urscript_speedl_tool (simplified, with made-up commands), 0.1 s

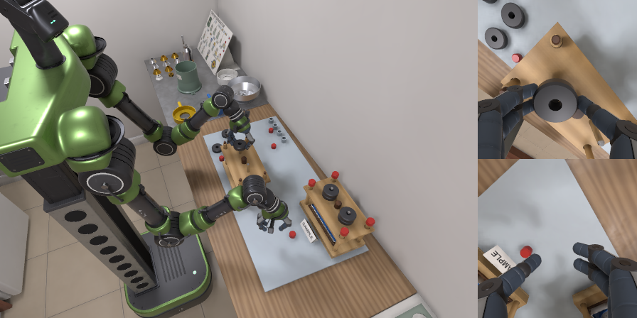R 91 954 486, 0 100 0, -99 0 17, 41, tips 0 -30 146, 12 29 147, -12 28 146. L -26 875 838, -2 100 0, 87 2 -50, 48, tips 0 32 144, 12 -32 146, -12 -34 147. Base. Camera 1085, -3 76 65, 100 4 0

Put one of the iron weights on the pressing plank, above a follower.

right: speedl(in_tool([0.000, 0.000, 0.000, 0.00, 0.00, 0.00]), a=5)
right: rq_move(171)
right: set_thumb([0.000, 0.000, 0.000])
right: set_index([0.000, 0.000, 0.000])
right: set_middle([0.000, 0.000, 0.000])
left: speedl(in_tool([-0.003, 0.000, 0.101, 0.00, 0.00, 0.00]), a=5)
left: rq_move(187)
left: set_thumb([0.000, 0.000, 0.000])
left: set_index([0.000, 0.000, 0.000])
left: set_middle([0.000, 0.000, 0.000])
set_base([0.000, 0.000, 0.00])
